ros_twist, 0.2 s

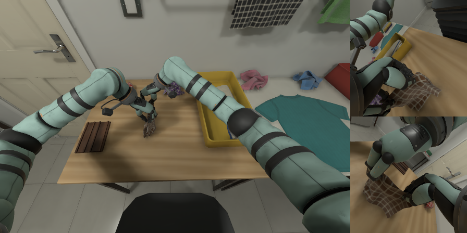R 526 114 126, -1 7 -100, 0 100 7, 0, tips 14 37 103, 18 46 105, 4 47 104. L 441 114 125, 0 7 -100, 0 100 7, 0, tips 15 -36 103, 19 -47 104, 5 -46 104. Base. Head 0 46. Camera 144 1 551, 59 0 -81, 0 -100 0

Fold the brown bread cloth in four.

right_twist: {linear: {x: -0.001, y: -0.054, z: -0.045}, angular: {x: 0.19, y: 0.00, z: 0.00}}
right_gripper: {position: 0.000}
right_thumb: {thumb_x: 0.000, thumb_y: 0.000, thumb_z: 0.000}
right_index: {index_x: 0.000, index_y: 0.000, index_z: 0.000}
right_middle: {middle_x: 0.000, middle_y: 0.000, middle_z: 0.000}
left_twist: {linear: {x: 0.000, y: -0.056, z: -0.044}, angular: {x: 0.21, y: 0.02, z: 0.00}}
left_gripper: {position: 0.000}
left_thumb: {thumb_x: 0.000, thumb_y: 0.000, thumb_z: 0.000}
left_index: {index_x: 0.000, index_y: 0.000, index_z: 0.000}
left_middle: {middle_x: 0.000, middle_y: 0.000, middle_z: 0.000}
cmd_vel: {linear: {x: 0.000, y: 0.000}, angular: {z: 0.00}}
head: {pan: 0.00, tilt: 0.00}
